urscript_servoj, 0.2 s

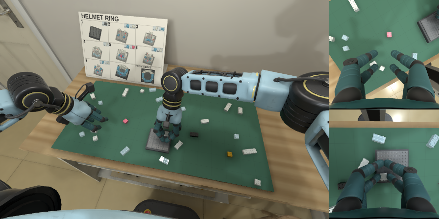R joints 88 5 -106 79 114 -77 -21, 375 54 847, -36 6 -93, 3 100 6, 0, tips 19 -7 130, 19 6 130, -19 13 131, -19 -15 131. L joints -41 71 37 141 -105 76 -84, 367 296 909, 32 -20 -93, -53 -85 0, 27, tips 19 22 131, 19 -21 131, -19 -21 131, -19 21 131. Torso joints 663. Base. Head 10 53. Camera 125 15 1354, 59 10 -80, 17 -98 0
servoj([1.5437, 0.0923, -1.8470, 1.3802, 1.9819, -1.3500, -0.3615]) # right
rq_move(255) # right
set_thumb([0.019, -0.007, 0.130]) # right
set_index([0.019, 0.006, 0.130]) # right
set_middle([-0.019, 0.013, 0.131]) # right
set_ring([-0.019, -0.015, 0.131]) # right
servoj([-0.7196, 1.2333, 0.6520, 2.4548, -1.8405, 1.3212, -1.4719]) # left
rq_move(193) # left
set_thumb([0.019, 0.022, 0.131]) # left
set_index([0.019, -0.021, 0.131]) # left
set_middle([-0.019, -0.021, 0.131]) # left
set_ring([-0.019, 0.021, 0.131]) # left
set_torso([0.663])
set_base([0.000, 0.000, 0.0000])
set_head([0.1749, 0.9320])

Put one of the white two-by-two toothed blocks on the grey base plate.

servoj([1.5426, 0.0919, -1.8474, 1.3787, 1.9820, -1.3501, -0.3624]) # right
rq_move(233) # right
set_thumb([0.019, -0.016, 0.131]) # right
set_index([0.019, 0.015, 0.131]) # right
set_middle([-0.019, 0.017, 0.131]) # right
set_ring([-0.019, -0.018, 0.131]) # right
set_index([0.019, -0.022, 0.131]) # left
set_middle([-0.019, -0.022, 0.131]) # left
set_ring([-0.019, 0.022, 0.131]) # left
set_base([0.000, 0.000, -0.0001])
set_head([0.1769, 0.9319])
